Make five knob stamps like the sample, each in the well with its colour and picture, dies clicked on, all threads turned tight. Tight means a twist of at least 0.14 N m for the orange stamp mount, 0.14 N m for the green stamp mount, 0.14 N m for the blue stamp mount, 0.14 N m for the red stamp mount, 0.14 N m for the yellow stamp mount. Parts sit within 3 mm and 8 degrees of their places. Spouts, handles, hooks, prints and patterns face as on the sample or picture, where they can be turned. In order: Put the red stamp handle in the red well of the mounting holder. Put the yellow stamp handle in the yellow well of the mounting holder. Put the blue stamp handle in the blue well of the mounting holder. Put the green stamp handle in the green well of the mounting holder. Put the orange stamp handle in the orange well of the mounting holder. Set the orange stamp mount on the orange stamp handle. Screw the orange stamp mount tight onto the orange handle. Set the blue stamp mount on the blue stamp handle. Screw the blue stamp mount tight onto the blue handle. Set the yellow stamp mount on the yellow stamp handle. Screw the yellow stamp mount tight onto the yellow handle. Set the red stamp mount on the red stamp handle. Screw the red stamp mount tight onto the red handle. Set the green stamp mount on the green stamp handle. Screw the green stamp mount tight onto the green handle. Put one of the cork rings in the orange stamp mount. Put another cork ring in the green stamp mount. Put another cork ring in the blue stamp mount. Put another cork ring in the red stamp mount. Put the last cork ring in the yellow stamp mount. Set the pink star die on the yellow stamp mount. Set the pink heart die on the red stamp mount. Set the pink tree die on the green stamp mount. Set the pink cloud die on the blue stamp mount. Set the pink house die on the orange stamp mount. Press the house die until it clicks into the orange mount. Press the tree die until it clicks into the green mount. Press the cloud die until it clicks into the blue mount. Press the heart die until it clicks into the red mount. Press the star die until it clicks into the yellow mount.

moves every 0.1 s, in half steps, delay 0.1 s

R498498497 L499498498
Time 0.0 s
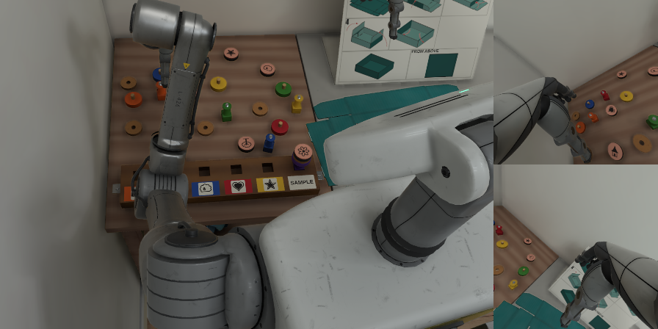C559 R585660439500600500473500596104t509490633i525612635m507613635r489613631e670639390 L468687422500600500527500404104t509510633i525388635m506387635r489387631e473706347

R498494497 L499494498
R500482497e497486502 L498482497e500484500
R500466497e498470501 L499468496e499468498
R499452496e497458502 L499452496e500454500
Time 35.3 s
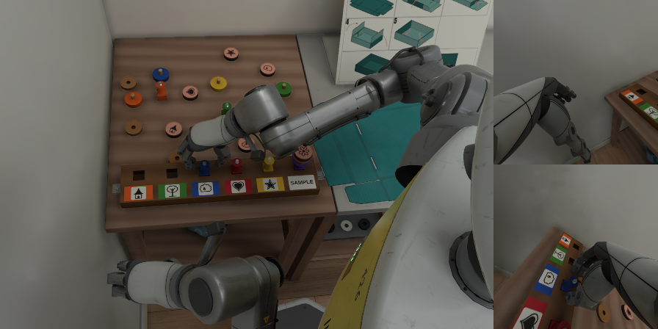C559 R494721377497600501400497501042t514522634i526580635m506580635r489543570e604668404 L475700307497594535600502504104t509510633i525388635m506387635r489387631e518707223

R508470529r500500501
R515482554500498497500i499500500
R521490575e523430535
R525494587499500498500
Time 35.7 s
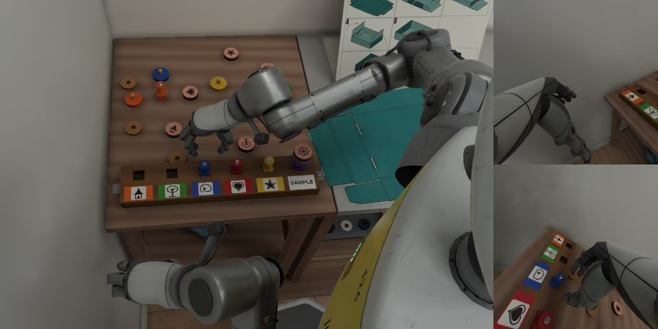C559 R496716385498600501400498501043t514521634i526580635m506580635r489544571e606661408 L475700307497594535600502504104t509510633i525388635m506387635r489387631e518707223

R526496591
R525498590
R525500590500500497500
R525502587
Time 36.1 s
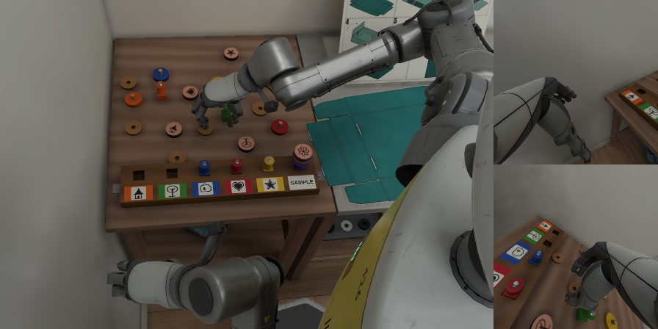C559 R502716406499600500400499501043t514521634i525580635m506581635r489544571e612643415 L475700307497594535600502504104t509510633i525388635m506387635r489387631e518707223

R523504581
R518508565
R513510546
R508508527
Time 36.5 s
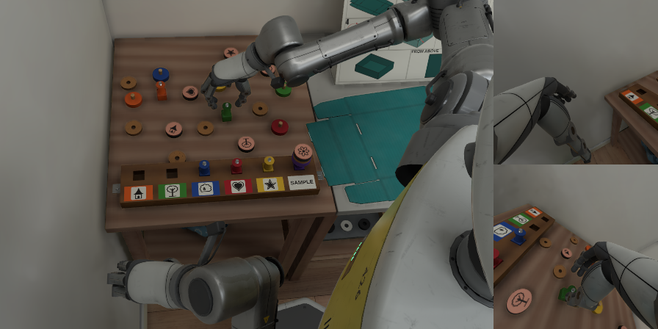C559 R505718421499600500400499501043t514521634i525580635m506581635r489544571e613635418 L475700307497594535600502504104t509510633i525388635m506387635r489387631e518707223

R506504511
hold
R500498497
hold
R500508497499500498500t500503500i500498500m501497500
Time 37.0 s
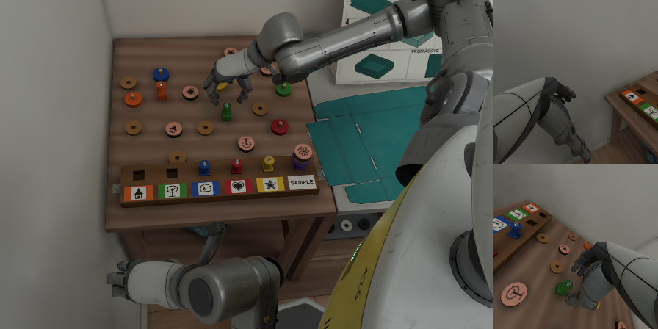C559 R506718423499600500400499501043t514521634i525580635m506581635r489544571e613635418 L475700307497594535600502504104t509510633i525388635m506387635r489387631e518707223

R500526497t501506500i500494500m501493500
R498538497500500497500t501509500i500491500m500490500
R499540498t502510500i500489500m500489500
R500530497t501509500i500489500m500489500
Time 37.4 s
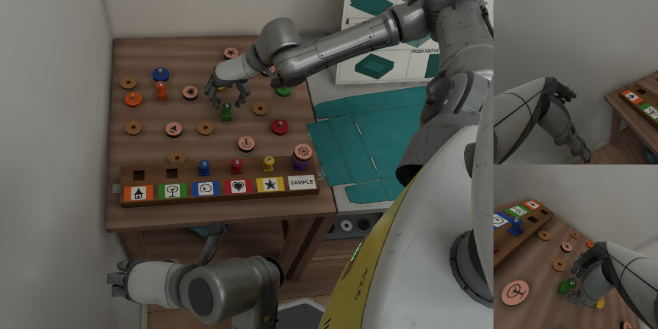C559 R506723422501600500400501501031t515527634i525575635m507574635r489544571e611638417 L475700307497594535600502504104t509510633i525388635m506387635r489387631e518707223

Rt501509501i500491500m500495500
Rt500501501i500496500m500495500
Rt500502500i500497500
Rt500504498i500498499m500497499
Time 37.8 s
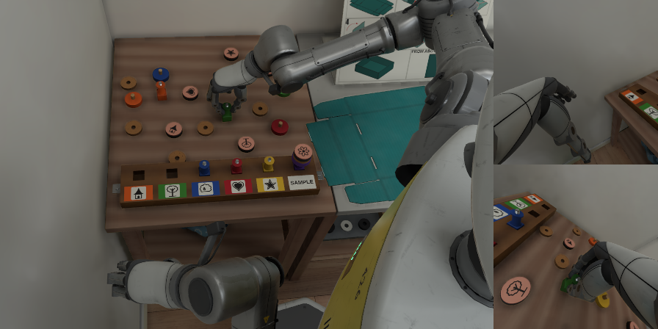C559 R506727422501600500400501501012t516535635i525564635m507564636r489544571e611641417 L475700307497594535600502504104t509510633i525388635m506387635r489387631e518707223

Rt501513495i499495498m499495497r500500497
Rt501515495i499494498m499494497
Rt501513496i499494498r500500497
R500492497t501512496m500493497r500500497
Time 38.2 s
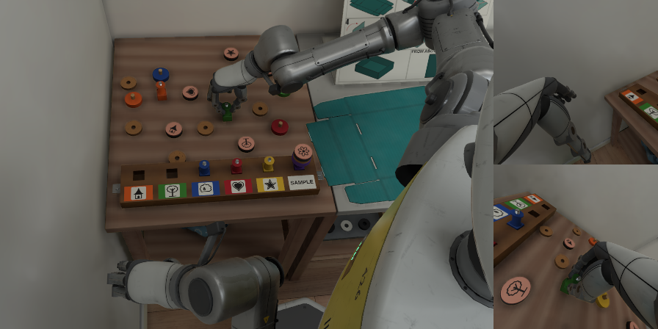C559 R506727422501600500400501501008t517538633i525563635m506563635r489544569e611641417 L475700307497594535600502504104t509510633i525388635m506387635r489387631e518707223

R500480497t500512496i499494498r500500497
R494470487t500512496r500500497
R481466466t500511496r500501497
R464466442t500512496r500501497
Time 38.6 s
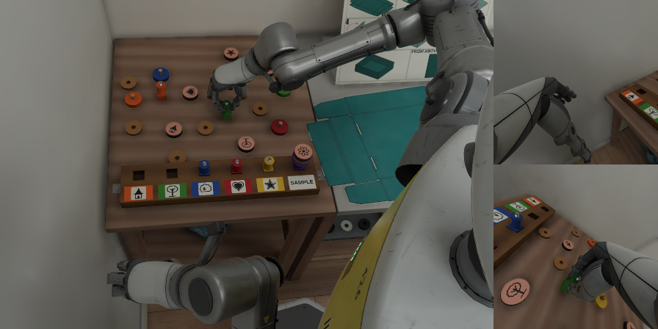C559 R505724422501600500400501501008t517539633i526562635m506563635r489544565e611640417 L475700307497594535600502504104t509510633i525388635m506387635r489387631e518707223

R448466418t500512496r500501497
R440470405t500513496i498494498
R438472399498498501500t500515495i498492497m500492496r500501498
R438474399t501517494m500491496
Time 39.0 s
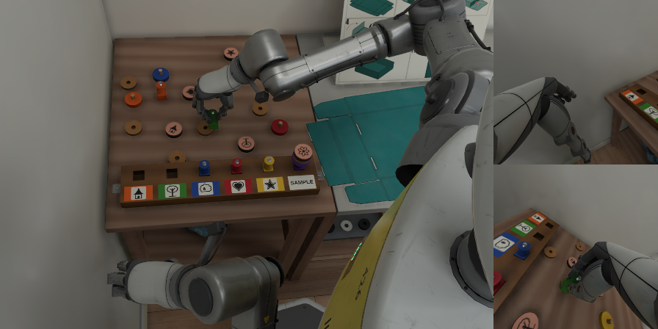C559 R496718407501600500400501501008t517539633i526562635m507563635r489545562e605647416 L475700307497594535600502504104t509510633i525388635m506387635r489387631e518707223

R439474400t501518494i498491497m500490496r500502499
R440476405501498502500t501518494
R444480409t500517494
R453488425t500517493m499490495
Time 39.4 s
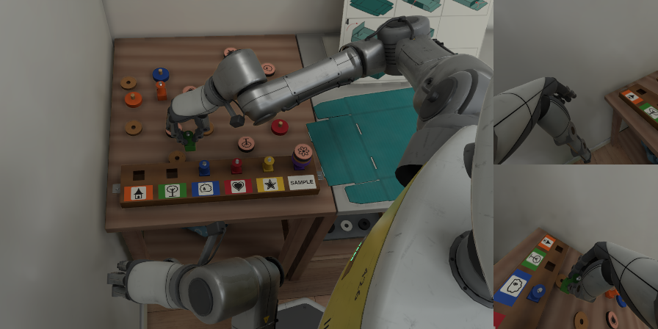C559 R483713387500600500400500500007t517539633i525562635m507563635r489547560e592659412 L475700307497594535600502504104t509510633i525388635m506387635r489387631e518707223

R467498442t500517493
R480502465t500514495i499492497m499492496
Rt499511497i499494498m500494497
R499498496t499511497
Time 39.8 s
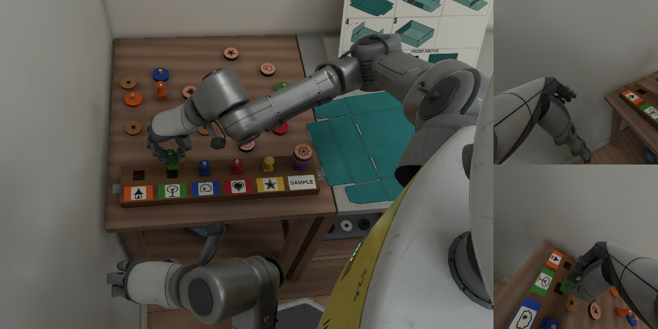C559 R475713375500600500400500499007t517539633i525562635m507563635r489547560e582667408 L475700307497594535600502504104t509510633i525388635m506387635r489387631e518707223

Rt499512496
Rt499512496
R500510497501498502500t499512496
R500530497501498504500t499512496
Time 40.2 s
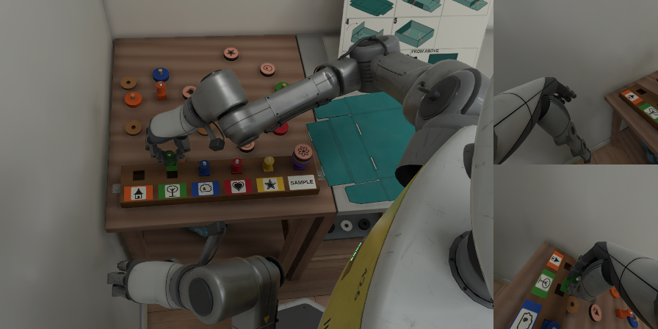C559 R475713375500600500400500499008t517538634i525562635m507563635r489547560e582667408 L475700307497594535600502504104t509510633i525388635m506387635r489387631e518707223

R500538497501498504500t499512496
R502530499t499512496
R500520497t499512496
R500516497t499512496
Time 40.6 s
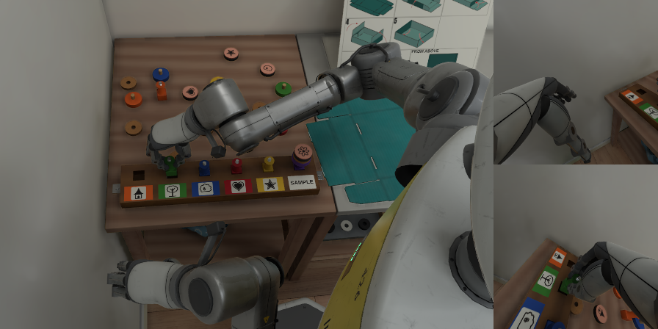C559 R474720375498600500400498498008t517538634i525562635m507563635r489547560e584670405 L475700307497594535600502504104t509510633i525388635m506387635r489387631e518707223

R500518497t499512496
R502524499t499512496
R502522499t499512496
Rt499512496
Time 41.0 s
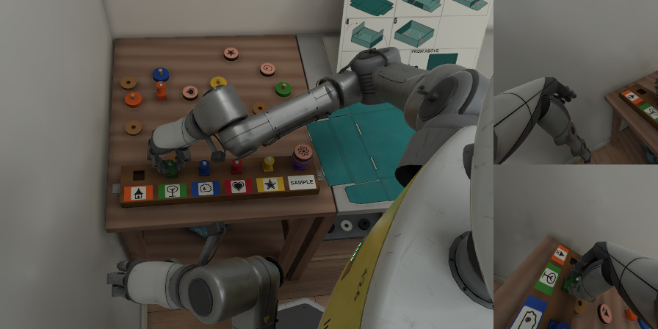C559 R474724375498600500400498498008t517538634i525562635m507563635r489547560e584672404 L475700307497594535600502504104t509510633i525388635m506387635r489387631e518707223

Rt499511496
Rt499512496
Rt499512496
Rt499506499i499497499m500497499
Rt500500501i500499500m500499500
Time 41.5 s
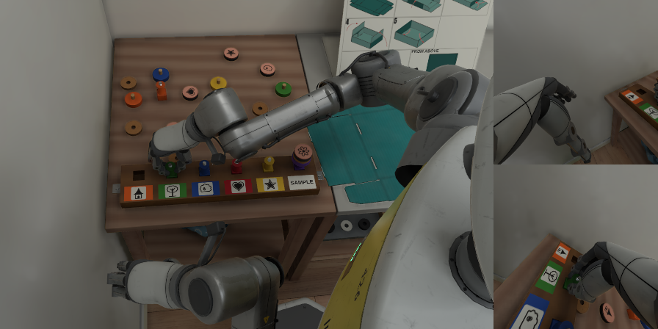C559 R474725375498600500400498498008t517538634i525562635m507563635r489547560e584673404 L475700307497594535600502504104t509510633i525388635m506387635r489387631e518707223

R500496497t500499500i500501500m500501500
Ri500501500
R500496497t500500499i500501500m500501500
R500496497i500501500m500501500
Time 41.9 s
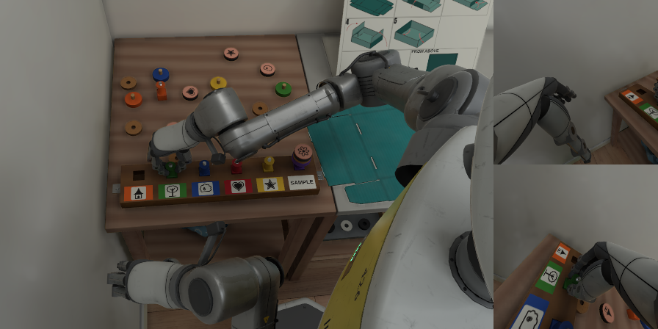C559 R474725375498600500400498498012t516536634i526563635m507564635r489547560e584673404 L475700307497594535600502504104t509510633i525388635m506387635r489387631e518707223

R500494497t499496500i500506500m500506500
Rt498490500i500510500m500510500r500498505
R502492499t498488500i500512500m500511500
R502486499t498489500i500511500m500511500r500499506
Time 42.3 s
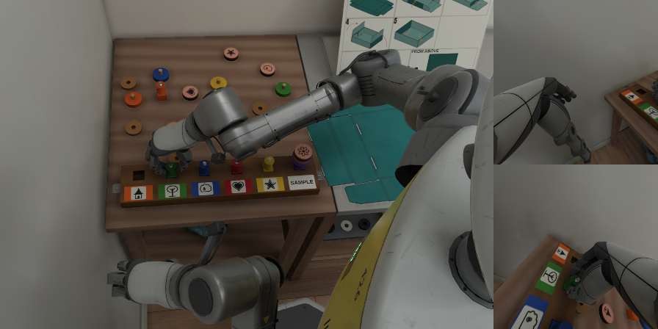C559 R474724375498600501400498498030t515527634i526573635m507574635r489545564e584672404 L475700307497594535600502504104t509510633i525388635m506387635r489387631e518707223

R500474497r500499506e496484514
R500464497i500504500r500499505
R499462511m500501500r500499504
R493470533r500499502
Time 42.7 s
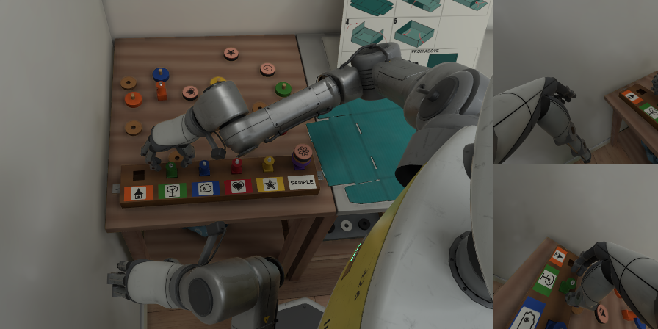C559 R474719375498600501400498498043t514521634i526580635m507581635r489544570e583670406 L475700307497594535600502504104t509510633i525388635m506387635r489387631e518707223

R489480560
R483488585
R480492600
R481496605499500498500
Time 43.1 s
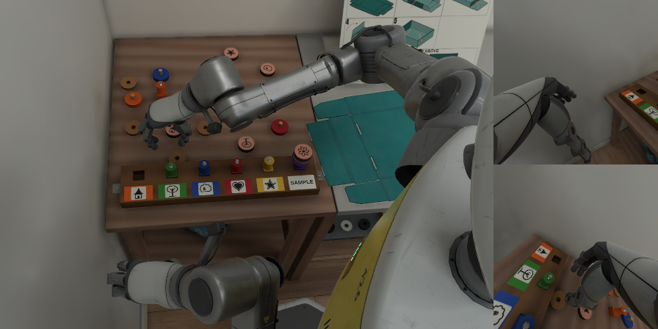C559 R471716389498600500400498498043t514521634i526580635m507581635r489543571e583663411 L475700307497594535600502504104t509510633i525388635m506387635r489387631e518707223

R481496605
R479498603
R481498602
R481498602502500499500
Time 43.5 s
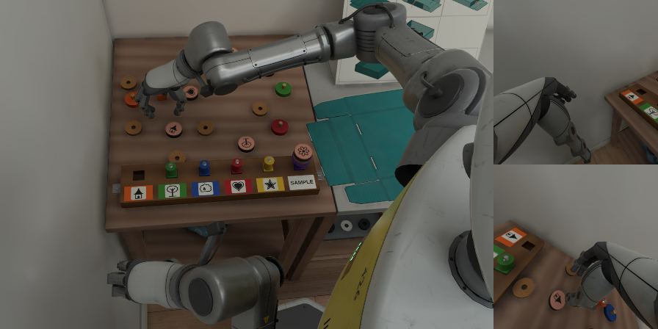C559 R467716414499600499400499498044t514521634i526580635m507581635r489543571e579651417 L475700307497594535600502504104t509510633i525388635m506387635r489387631e518707223

R481500599
R482502590
R485506575
R489508554
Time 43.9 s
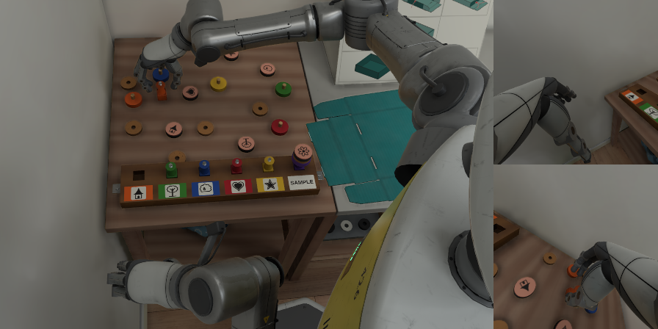C559 R463717433500600499400499497044t514521634i526580635m507581635r489543571e572646419 L475700307497594535600502504104t509510633i525388635m506387635r489387631e518707223

R494508531
hold
hold
R503498498502500499500
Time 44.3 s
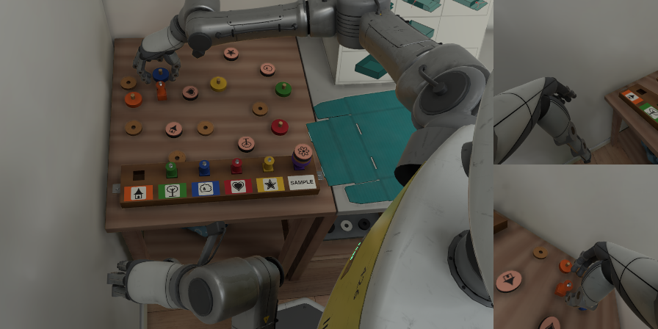C559 R462718437499600500400499498044t514521634i526580635m507581635r489543571e570646419 L475700307497594535600502504104t509510633i525388635m506387635r489387631e519707223

hold
hold
R500518497t501503500i500497500m500496500
R499536498t501507500i500493500m500493500
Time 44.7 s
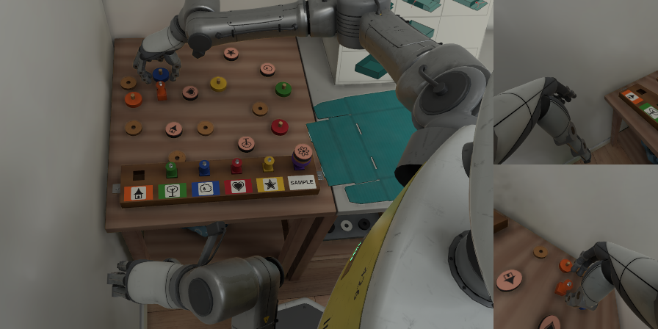C559 R462719438500600500400500497043t514521634i526580635m507581635r489543571e570646419 L475700307497594535600502504104t509510633i525388635m506387635r489387631e519707223

R500544497t502510500i500490500m500490500
R500536497t502511500i500489500m500490500
R502522496t502510500i500489500m500489500
R500506497t501509500i500495500m500495500
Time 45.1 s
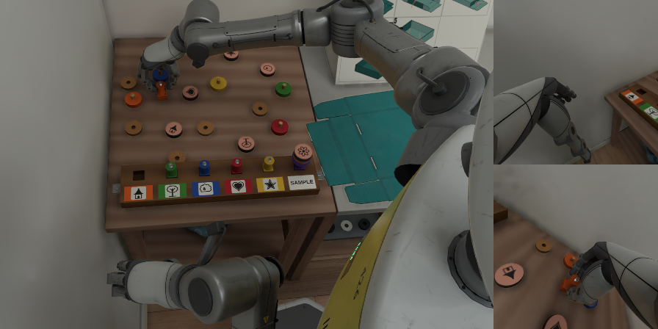C559 R462728438500600500400500497017t516534634i526567635m507567635r489543571e568651416 L475700307497594535600502504104t509510633i525388635m506387635r489387631e518707223

Rt500502500i500495500m500495500
Rm500497500
Rt500505498i499496499m499496498r500500499
Rt501515495i499494498m499494497r500500497
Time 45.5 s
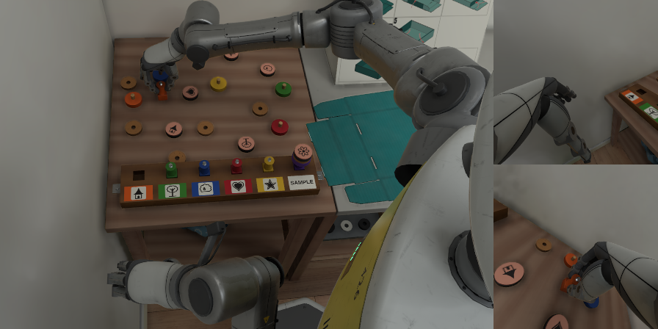C559 R462728438500600500400500497012t516535634i526563636m507563636r489543571e568651416 L475700307497594535600502504104t509510633i525388635m506387635r489387631e519707223

Rt502521492i498492496m499492495
R500494497t502519493m500492496r500500497
R500484497t501518493i498490496r500500497
R502474493t501517494m500492497r500500497
